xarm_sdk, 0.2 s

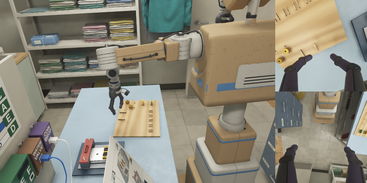R 343 -50 393, 0 0 -100, 0 100 0, 126, tips 0 -74 146, 0 74 147. L 183 575 98, -1 0 -100, -84 54 1, 49, tips 0 33 146, 0 -33 147. Base. Camera -816 526 780, 86 -6 -50, -10 -99 -5
right.set_servo_cartesian([343.2, -50.1, 393.1, -179.8, -0.1, 180.0])
right.set_gripper_position(850)
right.move_thumb(0.0, -74.4, 146.1)
right.move_index(0.0, 73.6, 146.7)
left.set_servo_cartesian([182.6, 575.0, 97.9, 179.5, 0.0, -122.7])
left.set_gripper_position(332)
left.move_thumb(0.0, 33.3, 145.7)
left.move_index(0.0, -32.6, 146.6)
base.move(0.0, 0.0, 0.0)

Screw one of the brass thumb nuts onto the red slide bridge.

right.set_servo_cartesian([343.3, -50.2, 393.0, -179.9, -0.1, 180.0])
left.set_servo_cartesian([220.2, 552.4, 98.1, 179.4, -0.1, -113.2])
left.set_gripper_position(337)
left.move_thumb(0.0, 32.8, 145.8)
left.move_index(0.0, -32.7, 146.6)
